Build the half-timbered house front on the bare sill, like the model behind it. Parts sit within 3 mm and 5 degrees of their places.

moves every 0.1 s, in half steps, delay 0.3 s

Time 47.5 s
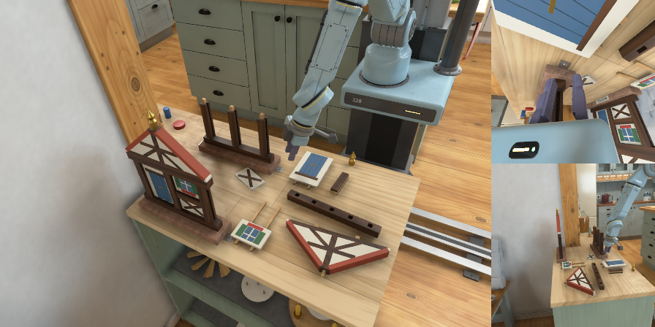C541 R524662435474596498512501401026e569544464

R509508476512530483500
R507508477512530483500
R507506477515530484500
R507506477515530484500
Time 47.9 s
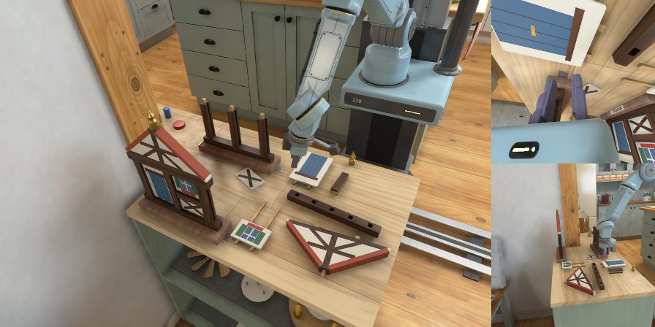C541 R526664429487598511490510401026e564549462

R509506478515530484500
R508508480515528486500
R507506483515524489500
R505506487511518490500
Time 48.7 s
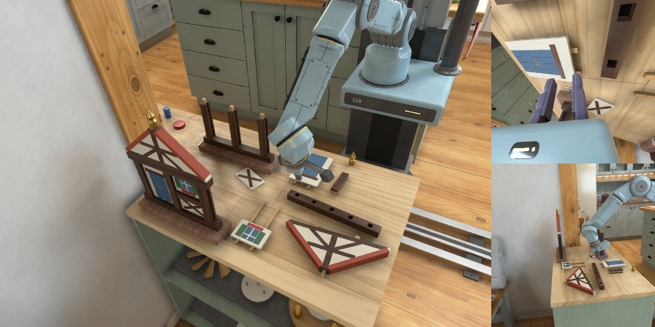C541 R529666420516594531456535417026e559566453

hold
hold
hold
R502516504
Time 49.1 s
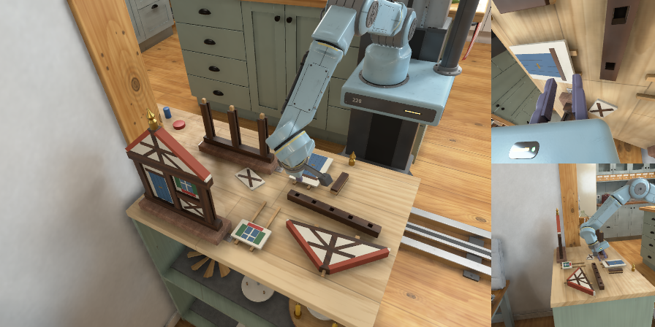C541 R529667420519592533454538420026e558568453

R503530507
R506534508
R507526510499500498500
R510516515503500496500
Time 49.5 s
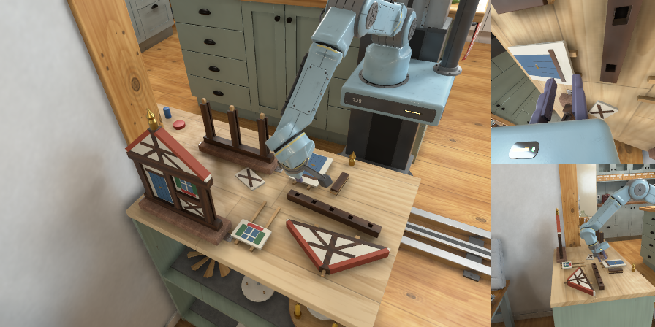C541 R530669420519592533454538420026e558569452

R509508520509500496500
R514502524514500493500
R518500529519500489500
R521500534522500485500
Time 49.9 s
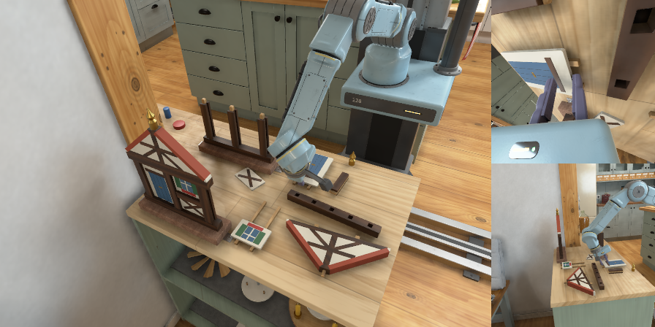C541 R531674423521591535454540421026e557571452

R521500534524500486500
R522500536524500486500
R521500534524500486500
R516500530521500488500
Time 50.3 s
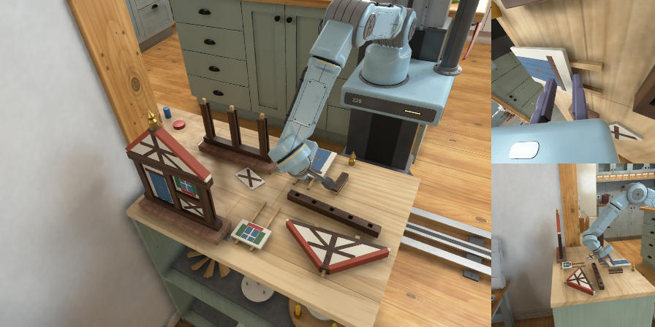C541 R535674430528583547458555428026e557574450

R513500523517500490500
R511500519512500492500
R507500514511500495500
R503500505511500495500
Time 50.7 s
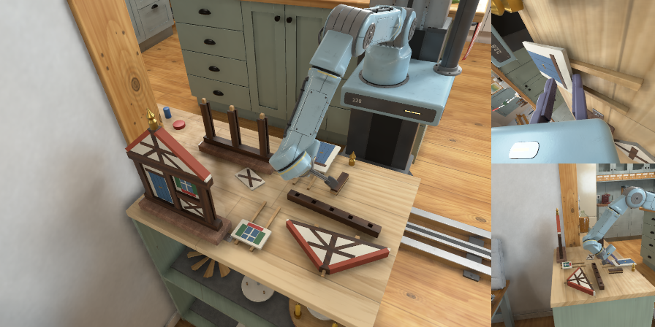C541 R539674437535571560464570438026e557578449

R498502496510500493500
R497502495512502492500
R498500496513500494500
R501500497507500497500
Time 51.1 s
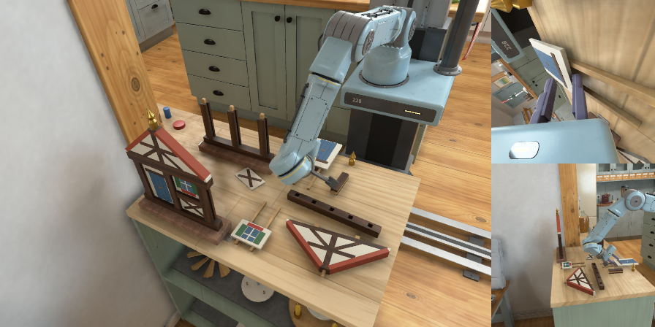C541 R540674439539564566468577444026e557581447

hold
hold
R502498510500498500500
R507494519500496500500
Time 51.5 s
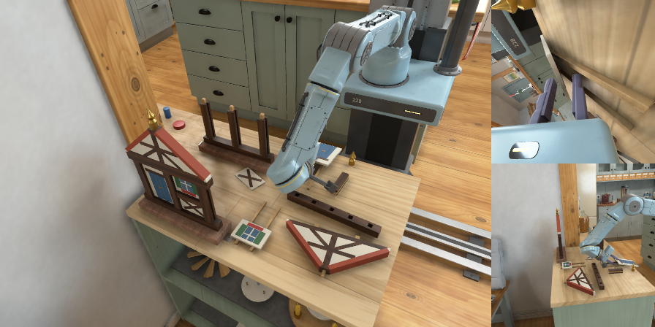C541 R540674438541558570470581450026e556587446

R508494521
R508498516500498500500
R505500511
hold
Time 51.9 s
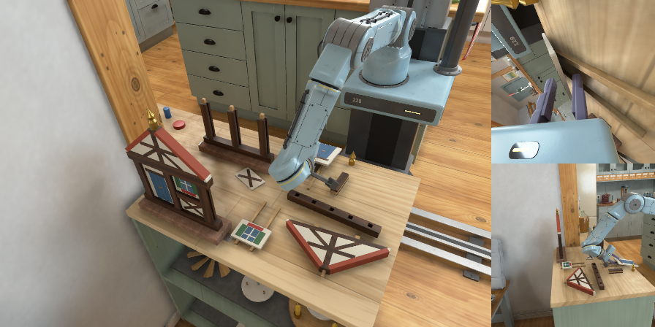C541 R541673441540558571471581449026e557585446

hold
R499500498500500500474
hold
hold
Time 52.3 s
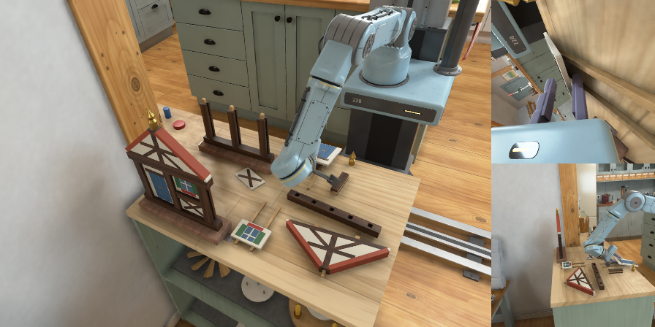C541 R542673442540558571472581449026e557583447

hold
hold
hold
hold
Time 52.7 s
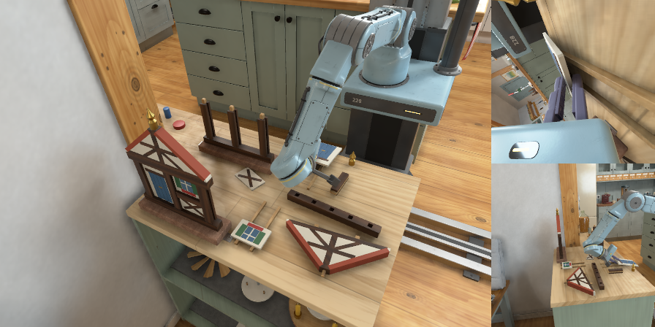C541 R542673442540558571472581449011e557583447

hold
R503490505e495480509
R505472511
R506454517495500503500
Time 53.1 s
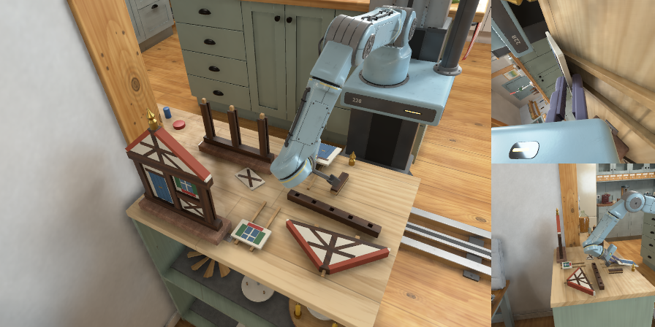C541 R542673442540557572472582450010e557583447

R503444521491500504500
R486432527481498511500
R470420534475498517500
R455414541471498518500
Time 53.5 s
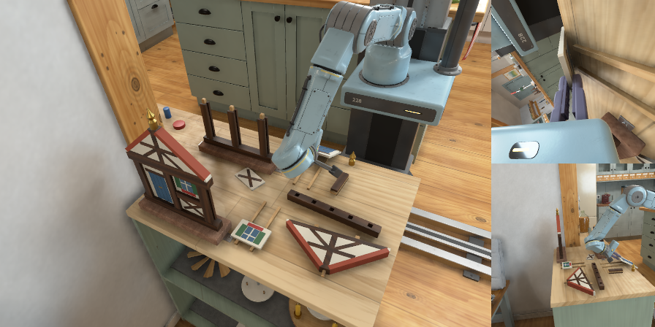C541 R543665445540558571472581449005e558577449

R447418543469498519500
R442420545467498520500
R439422544467498520500
R436422542467498520500
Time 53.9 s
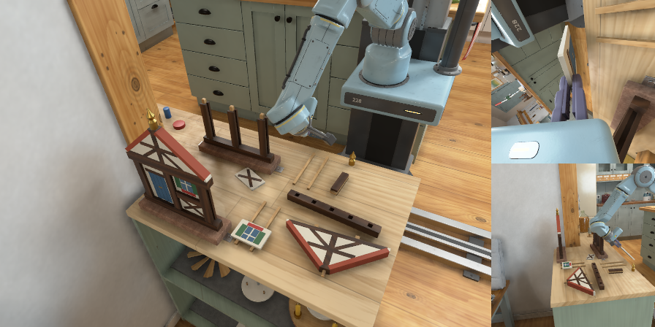C541 R536648453531575559464566434005e561555460

R435424540469496519500
R431426537469496519500
R429428536467498520500
R427430533467498518500
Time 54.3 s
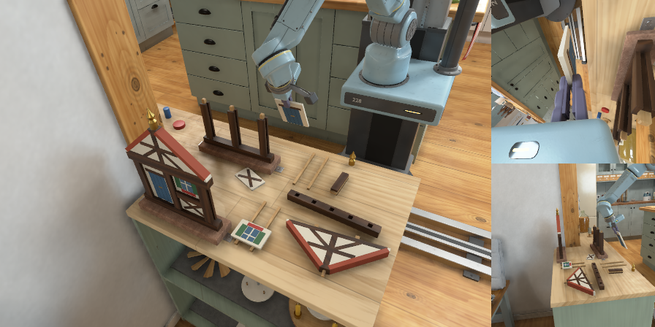C541 R522631463517591538457541420005e564535478

R425432529467498518500
R423436524467500518500
R420442518466500516500
R418448510466502516500
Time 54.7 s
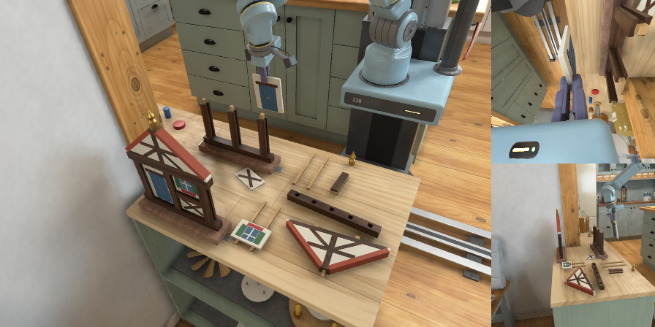C541 R507616470503599514454514412005e567525494

R421458507465504515500
R431472500468504513500
R440484495472504511500
R461494492477502509500
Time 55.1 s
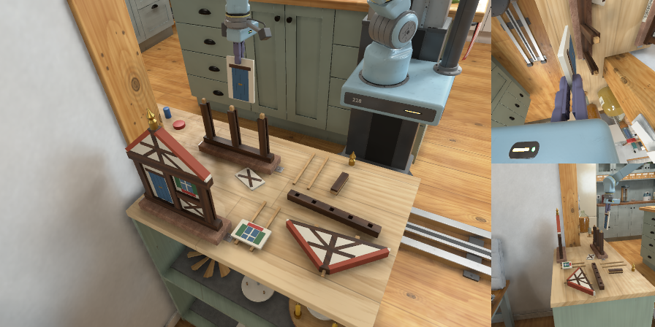C541 R489603473491599488453485413005e565523505

R480500496486502507500
R492502497493502503500
R496502497496500502500
hold
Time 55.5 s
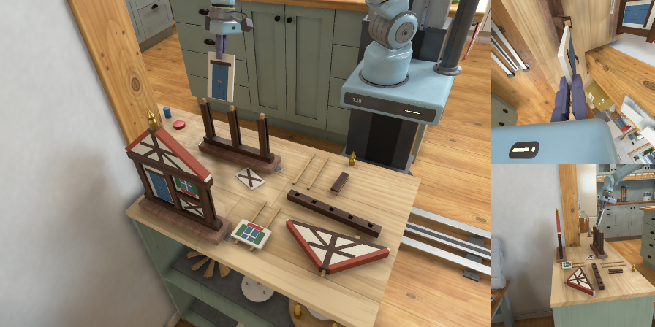C541 R478600473483594470453466418005e560524511

hold
hold
hold
hold
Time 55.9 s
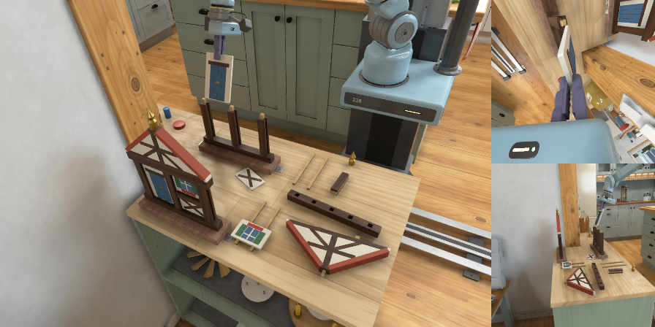C541 R477600472482593468454463419005e559524512

R502502499
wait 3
R499502503501502502500
R499506503502502504500
R498510501
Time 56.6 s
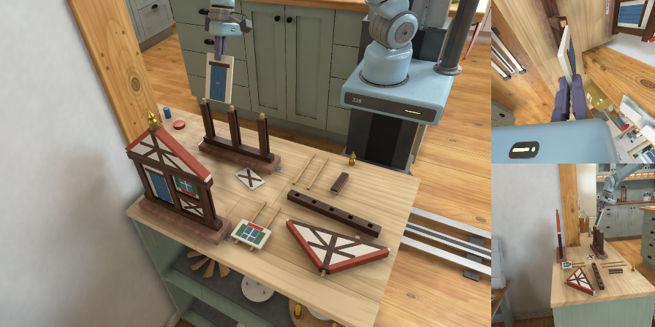C541 R478601472482593468454463419005e559524512

R498512501
R499516503
R501514502
R500512500e494504507
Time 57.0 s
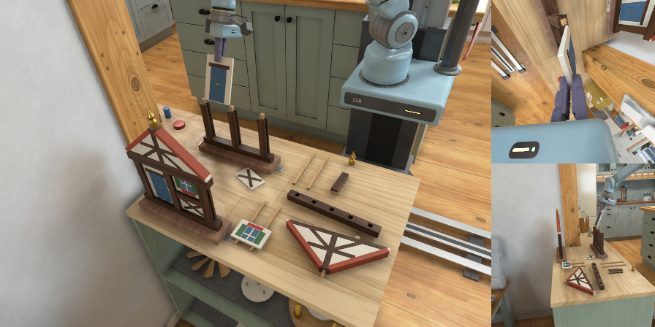C541 R477602472480593469454463420005e559524511

R500508500
R500506500
R502502499
R503500501
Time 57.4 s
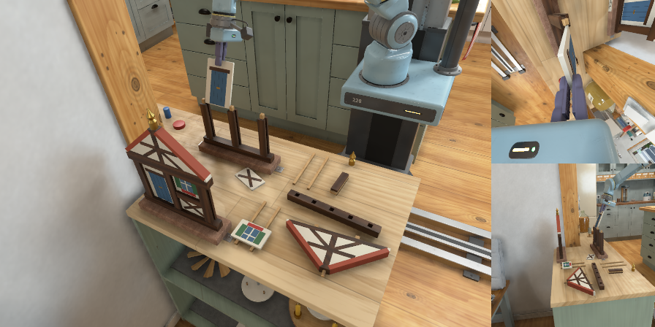C541 R477605473480593469454463420005e558525512

R502500504
R502500504
R500498500504500498500
R494496492511500495500
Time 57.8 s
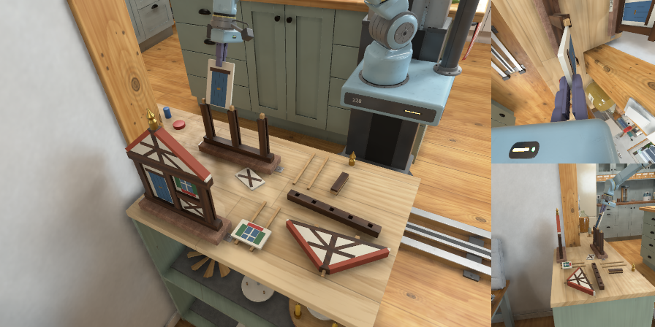C541 R478606473480593469454463420005e558525512

R489496481519500489500
R485498474526500485500
R484500470528500484500
R481502469530500484500
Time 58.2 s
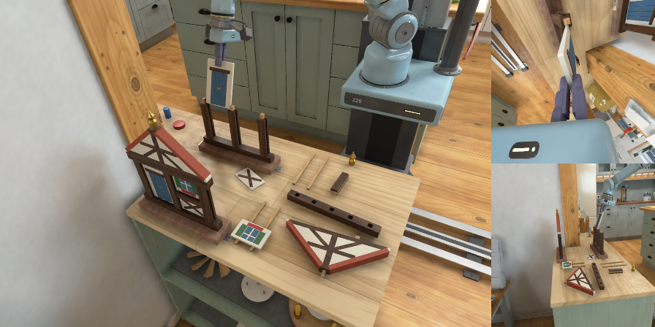C541 R477605472483595474453469418005e558526511

R481504469528500484500
R490504478517500490500
R497502495
hold
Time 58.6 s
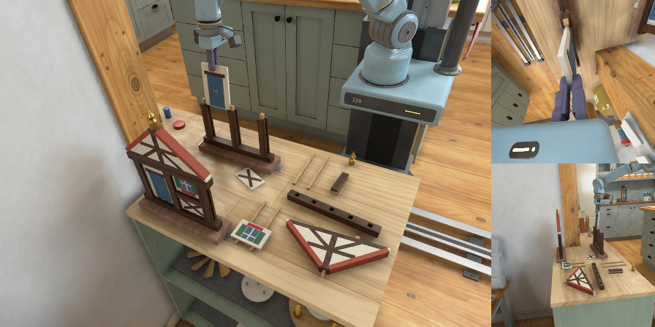C541 R473605466495600495450493413005e550534499

hold
R499512498502500499500
R499526498
R498544496
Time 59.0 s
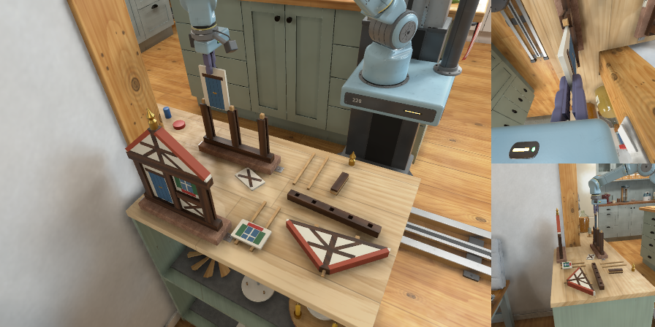C541 R472606464498600500450499413005e547539494

R499554498
R500560500
R500562500
R501564502
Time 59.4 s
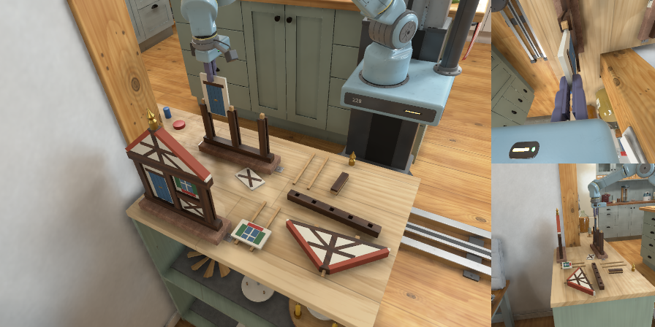C541 R472613464498600501450500413005e546541493

R500564500
R500556500
R500546500
R500534500
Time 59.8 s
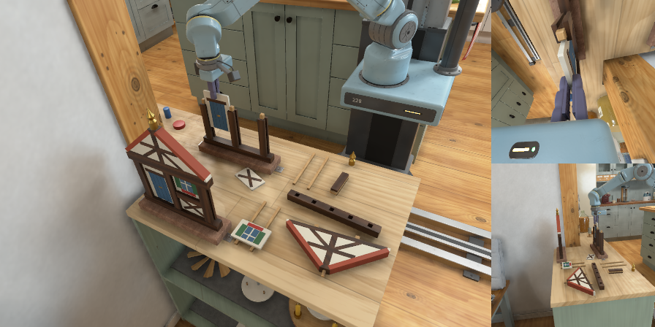C541 R472627464498600501450500413005e543545492

R500522500
hold
hold
hold
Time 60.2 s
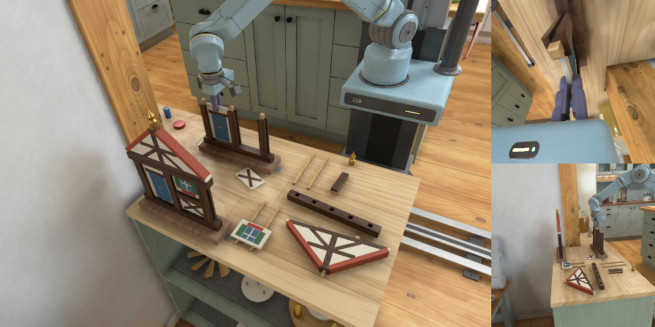C541 R472636463498600501450500413005e540548490

R498500501500500500511
hold
hold
hold
hold
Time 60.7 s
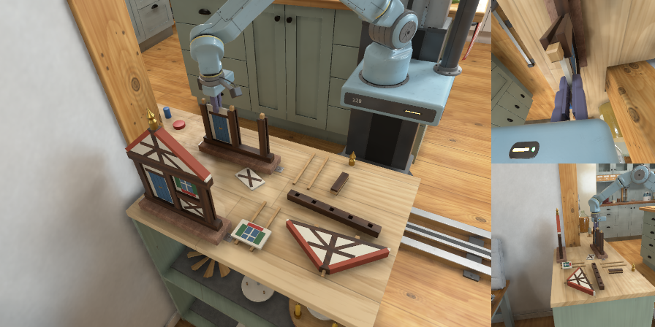C541 R472636464498600501450500413008e540549490

R498496496
R497490495
R500482496
R501474497
R499466498
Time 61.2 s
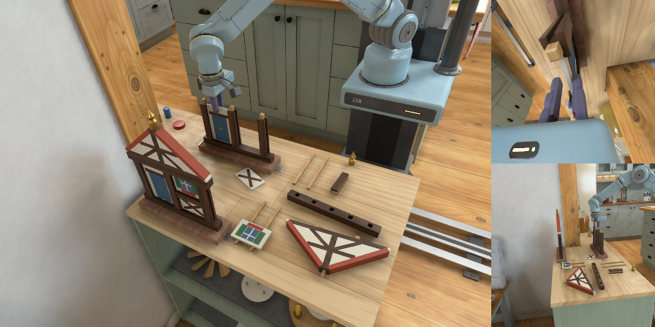C541 R472636463498600501450500413017e540549490

R502460486502502499540
R508460465506508499500
R515468438509512500500
R515474415511516499500
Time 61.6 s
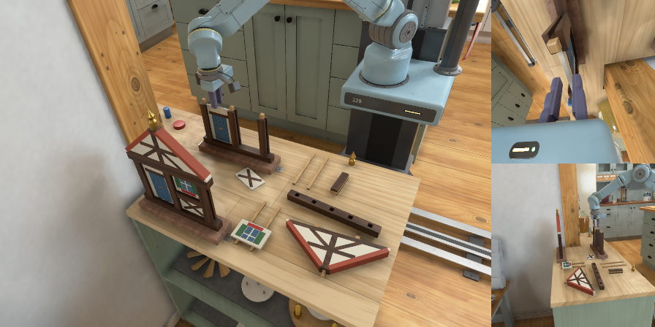C541 R472631462498600501450500413017e541547490

R513490405508518498500
R512514399506520499500
R511540406502522499500
R512564419497522499500
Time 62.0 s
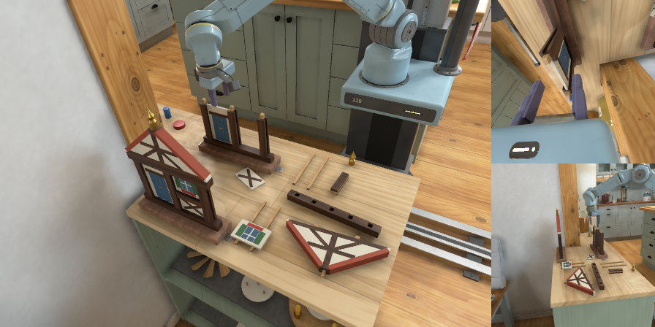C541 R474623450499600507443505418054e544550482

R516582437494520501500
R522592454492516502500
R529596468491512500500
R533598482494510501500e501514488
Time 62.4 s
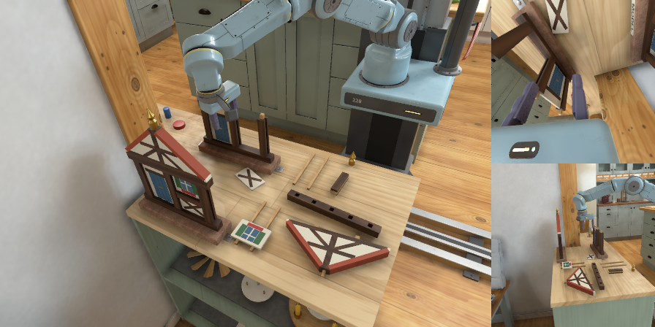C541 R477631430502600509431508428057e543564469

R536592492494508501500e503508492
R537582498494506501500
R531566501496504502500
R522544500
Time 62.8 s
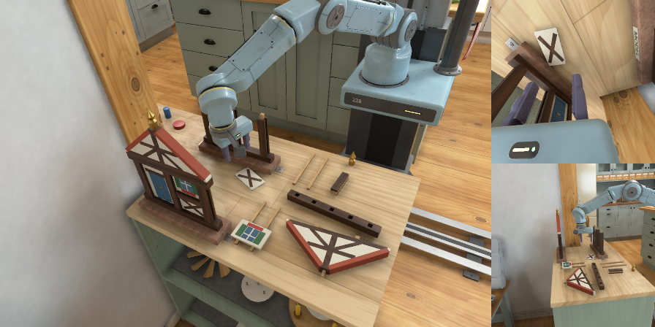C541 R483651423502600504424504436057e543570465

R514526502498500501500
R507514501
hold
R500502500
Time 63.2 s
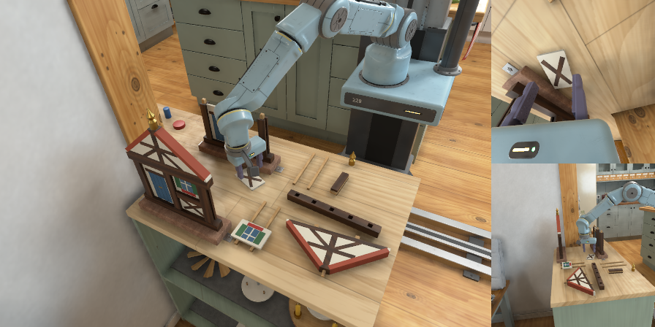C541 R489666422501600501421501438057e544572462

hold
hold
hold
R501510502
R499522503
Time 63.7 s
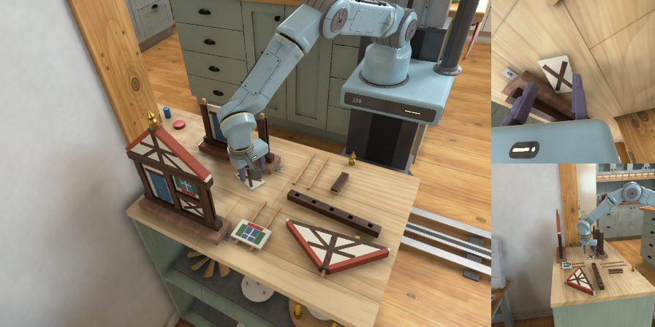C541 R490668422501600500421501438057e545572462

R499530503
R500532500
R502528499
R500522500
R501510502
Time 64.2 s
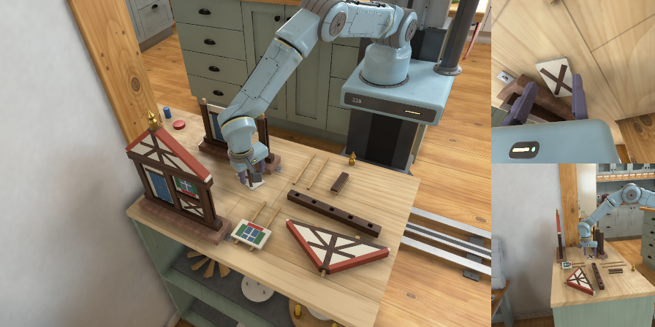C541 R490672423501600500421501438057e544574462

hold
hold
R500500500500500500460
R500500500500500500460
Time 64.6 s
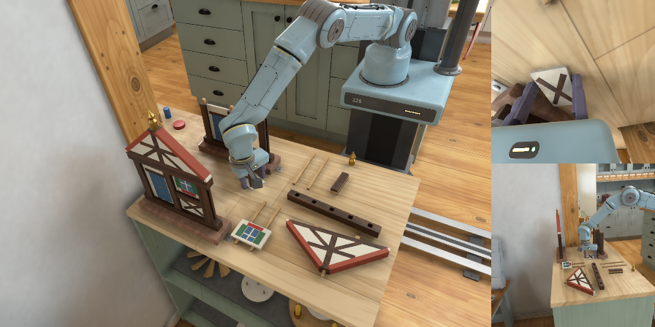C541 R490677423501600500421501438057e543577461

R500500500500500500460
R500500500500500500460
R500500500500500500490
R500500500500500500490
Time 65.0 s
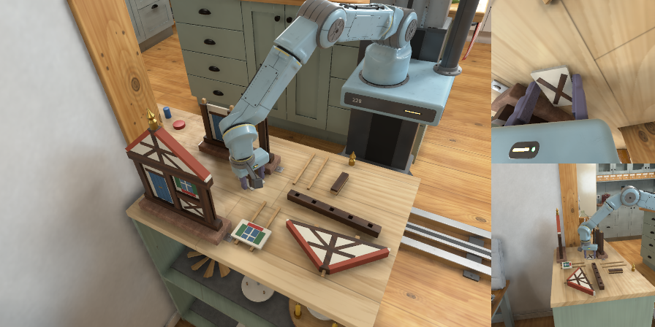C541 R491677423501600500421501438050e543577461

R500500500500500500490
hold
hold
hold
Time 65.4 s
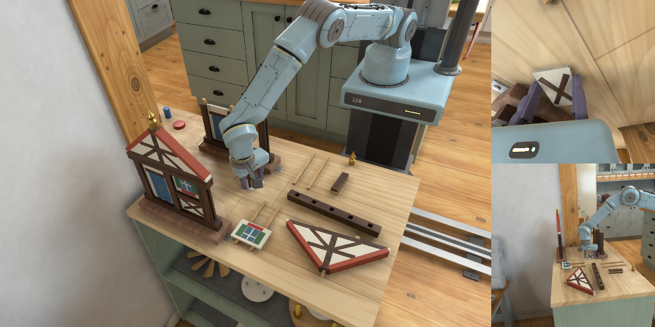C541 R491677423501600500421501438049e543577461

hold
R499486498
R497472499499498503500
R493466494495492509500
R488466488494488516500
R483460484492484521500
R479452483492480526500
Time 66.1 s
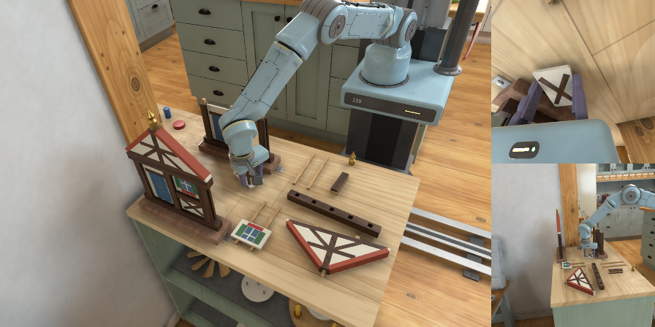C541 R490673423499600499422499437049e544575462

R477448484491480527500
R477448484489480528500
R477446484489480528500
R478444486488480526500
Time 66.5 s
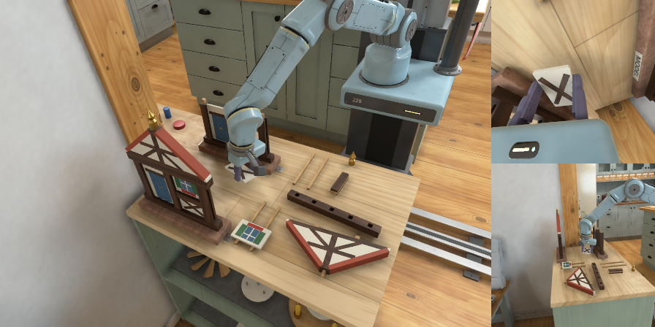C541 R486664419483598492433483428049e547567462

R477442489486482527500
R477442493484482527500
R480440492484482527500
R483438497483484526500
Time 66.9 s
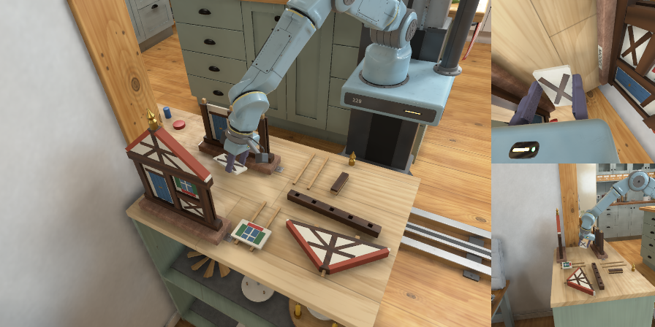C541 R481652416466592479450463422049e551558466

R485436501481486525500
R485436505479486526500
R489434510476486525500
R495434518474488524500
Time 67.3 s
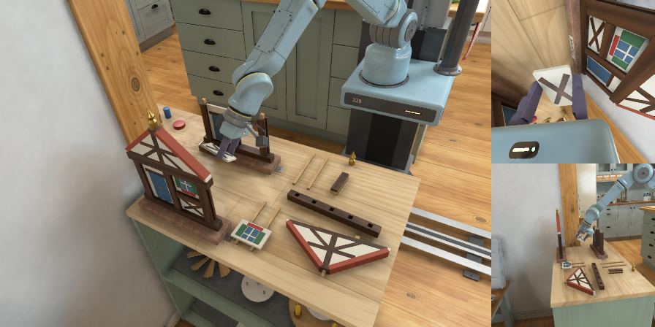C541 R477638415452579463469445422049e552549473

R502436528472490520500
R511438537470492516500e486466587
R522442551468494511500
R538452562466496503500
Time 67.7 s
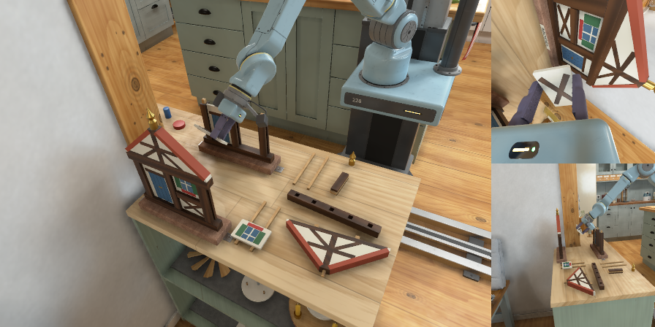C541 R475624418443561445488428432049e549541487

R551470571467496491500
R561488573470494483500
R560504566475494481500
R554516552482492480500
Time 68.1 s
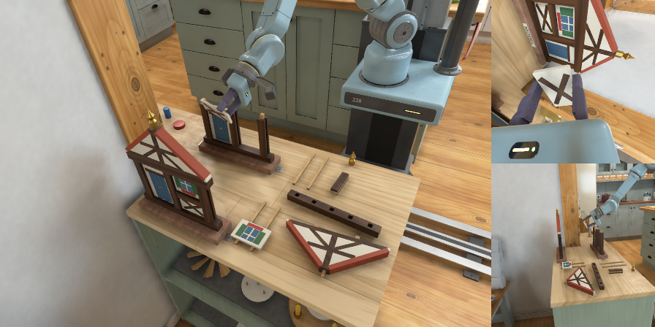C541 R481612430442543431494413451049e547534507

R539522535488494484500
R524520522493496490500
R513514509497496495500
R504508505
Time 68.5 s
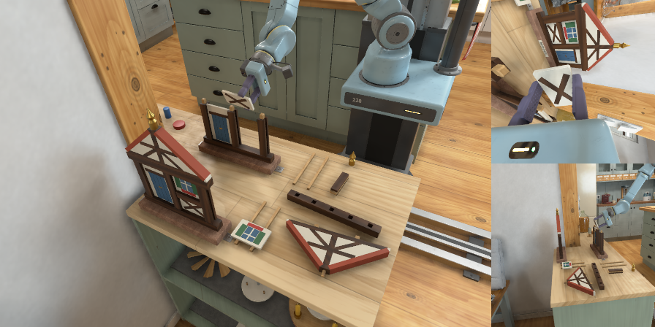C541 R494613443451538422483408466049e546532527

R499506503499500498500
hold
R500500500500500500500
hold
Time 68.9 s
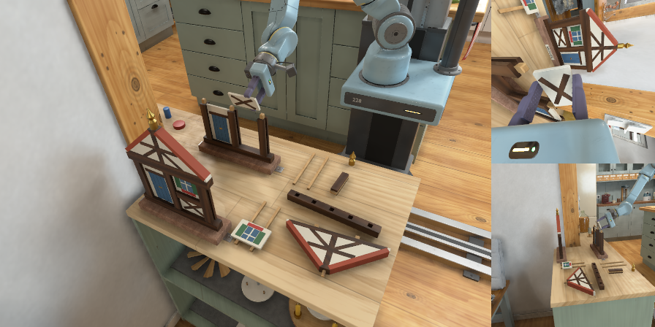C541 R496616445454538420481407467049e544533532

R500500500
R499504503
R499510503
R498514501501500502500
R500514500
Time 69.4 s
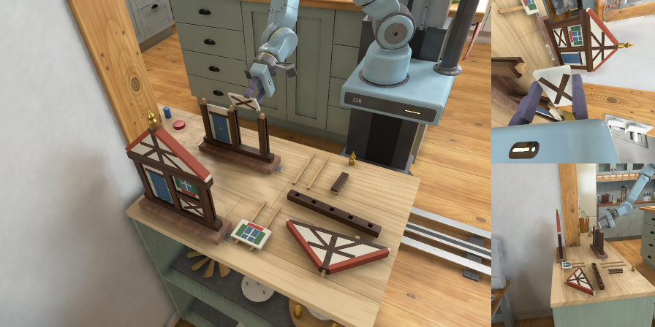C541 R496616445454538420481407467049e544534532

R500514500
R500514500
R500512500
R500510500e497504493
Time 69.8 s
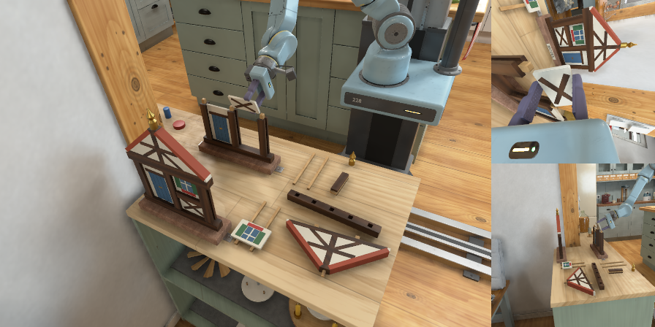C541 R496618445454538420482407467049e543535532

Re499502494
R499502498
R499500498
R498500496
